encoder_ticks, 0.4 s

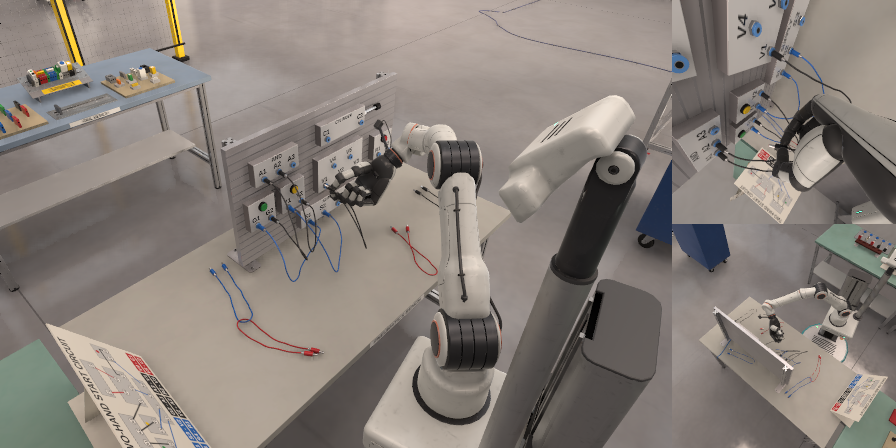R joints 57 41 75 15 109 5, 578 -333 286, 44 90 2, 22 -9 -97, 0, tips 25 51 155, 27 78 157, 9 64 89, -15 61 79, -31 60 72. Torso joints 531. Base. Camera -31 654 1093, 40 -67 -63, -85 -52 1
2692,2519,2906,2219,3293,2104,0,25,51,155,27,78,157,9,64,89,-15,61,79,-31,60,72,531,0,0,2048

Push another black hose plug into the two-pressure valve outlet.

2654,2463,2938,2273,3257,2413,0,26,62,150,28,68,151,9,64,89,-15,61,79,-31,60,72,531,0,0,2048
